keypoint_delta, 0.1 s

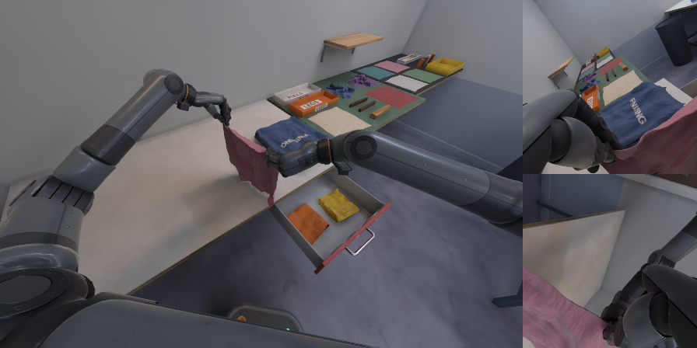R 37 364 384, -58 37 73, -74 14 -66, 0, tips 11 45 122, 24 48 124, 6 54 128, -13 48 121. L -133 360 566, 26 96 7, -74 25 -62, 0, tips 12 -49 122, 24 -50 125, 6 -58 127, -13 -48 121. Base. Head 9 49. Camera 1437, 0 75 66, 100 0 0

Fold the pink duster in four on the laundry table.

R481474489499500500499500500t512535479i498478488m500481490r499501500 L481475489498500501498500500t511464480i498522488m500519490r500499500 B500500500
